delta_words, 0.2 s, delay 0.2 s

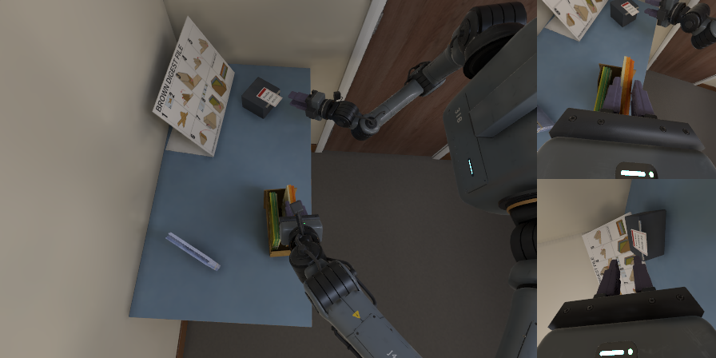R 114 864 671, -79 31 53, 25 95 -17, 26. L 85 732 217, -7 65 76, 100 0 8, 22. Base. Camera 1828, 2 93 38, 100 -2 0

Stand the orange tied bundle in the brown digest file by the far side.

R right 0 L right 3 down 43 tipaway 0 close 22 B500500500
